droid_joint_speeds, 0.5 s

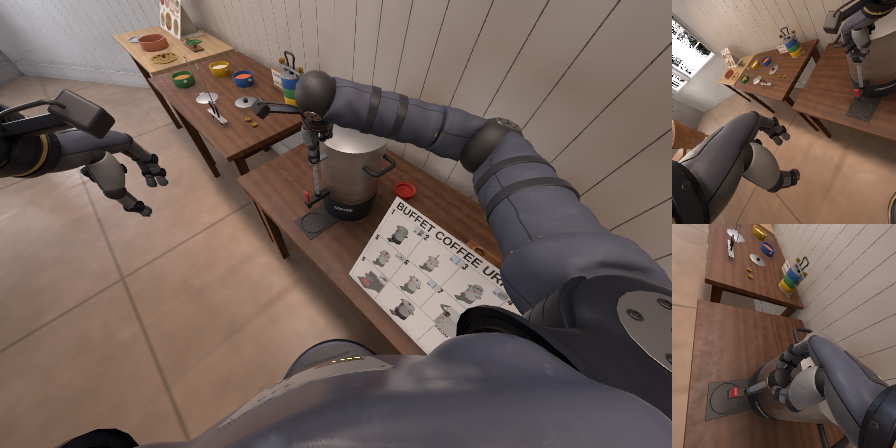R joints 79 29 -74 98 46 -92 74, 605 -96 1045, 0 1 -100, 98 -18 0, 24, tips 14 27 124, 24 66 125, 6 66 125, -10 43 56, -22 41 51. L joints 114 64 -88 134 81 -84 66, 430 200 1162, 0 0 -100, -99 11 0, 47, tips 15 -16 125, 24 -78 126, 6 -78 126, -10 -40 66, -21 -39 59. Torso joints 729. Base. Camera 118 -19 1428, 54 -15 -83, -27 -96 0

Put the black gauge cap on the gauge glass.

[-0.04, 0.27, 0.07, -0.03, 0.53, 0.75, -1.36, 0.68, -0.002, -0.022, 0.004, 0.001, 0.016, 0.002, 0.001, 0.013, 0.002, 0.000, 0.000, 0.000, 0.000, 0.000, 0.000, 0.00, 0.01, 0.00, 0.00, 0.00, 0.00, 0.00, 0.51, 0.000, 0.000, 0.000, 0.000, 0.000, 0.000, 0.000, 0.000, 0.000, 0.000, 0.000, 0.000, 0.000, 0.000, 0.000, 0.002, 0.000, 0.000, 0.000]
